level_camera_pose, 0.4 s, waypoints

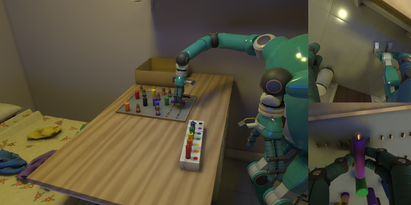R 117 582 1216, -7 100 -6, -39 -8 -92, 15, tips 0 -17 145, 12 15 146, -12 15 147. L 289 456 544, 0 100 0, -8 0 100, 126, tips 0 75 145, 12 -74 147, -12 -74 147. Camera 1411, -2 44 90, 100 4 0
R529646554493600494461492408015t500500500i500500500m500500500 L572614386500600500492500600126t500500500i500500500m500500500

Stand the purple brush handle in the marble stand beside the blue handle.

R529638544508596474447482417000t500513495i500490496m500490496
